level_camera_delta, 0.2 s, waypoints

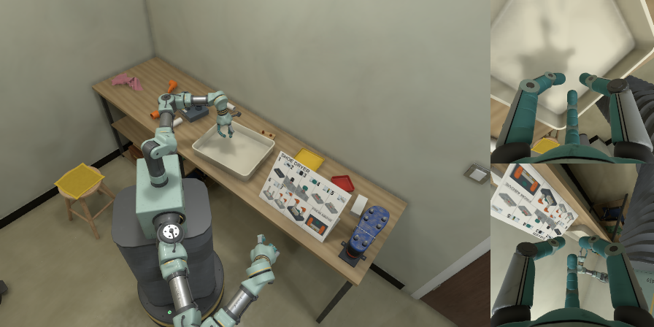R 133 1125 561, 16 64 75, -97 -3 23, 26, tips 0 -21 147, 18 10 147, -19 11 146. L -41 1265 1337, 21 97 -12, 65 -23 -72, 26, tips 0 21 147, 18 -10 147, -18 -10 147. Base. Camera 1429, 4 75 66, 100 -5 0

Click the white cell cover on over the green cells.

R500499502500500500501t500500500i500500500m499500500 L500501502500500500500t500500500i500500500m500500500 B494492486
